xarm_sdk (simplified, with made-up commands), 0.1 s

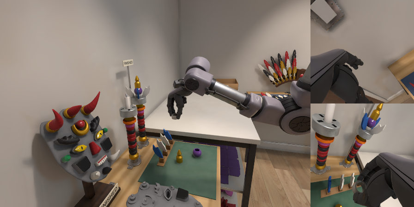R 471 -380 235, 6 6 -100, 73 -68 0, 25, tips 15 24 124, 22 64 126, 5 64 125, -12 42 56, -28 39 51. L 592 424 282, 0 0 -100, -100 0 0, 96, tips 15 12 123, 26 -105 124, 5 -106 125, -16 -106 122, -40 -102 103. Base. Camera 307 264 500, 35 -89 -30, -94 -34 -6
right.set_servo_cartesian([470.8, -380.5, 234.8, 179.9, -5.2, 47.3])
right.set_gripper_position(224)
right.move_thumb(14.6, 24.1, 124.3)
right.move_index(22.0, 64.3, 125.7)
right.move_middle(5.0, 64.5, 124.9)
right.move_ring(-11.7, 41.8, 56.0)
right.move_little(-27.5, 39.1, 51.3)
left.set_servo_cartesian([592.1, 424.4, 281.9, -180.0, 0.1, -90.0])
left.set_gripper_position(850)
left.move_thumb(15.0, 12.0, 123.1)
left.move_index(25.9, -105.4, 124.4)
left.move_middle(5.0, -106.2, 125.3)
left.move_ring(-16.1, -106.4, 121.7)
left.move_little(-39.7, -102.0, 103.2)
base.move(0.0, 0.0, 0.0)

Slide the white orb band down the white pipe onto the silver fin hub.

right.set_servo_cartesian([509.9, -368.1, 276.8, 179.8, -5.1, 48.1])
right.set_gripper_position(92)
right.move_thumb(16.7, 42.7, 119.4)
right.move_index(21.0, 53.6, 122.4)
right.move_middle(5.0, 56.9, 122.2)
right.move_ring(-11.7, 42.8, 56.0)
right.move_little(-27.5, 40.1, 50.3)
left.set_servo_cartesian([592.3, 424.5, 282.1, -180.0, 0.0, -90.0])
base.move(0.1, -0.2, 0.0)
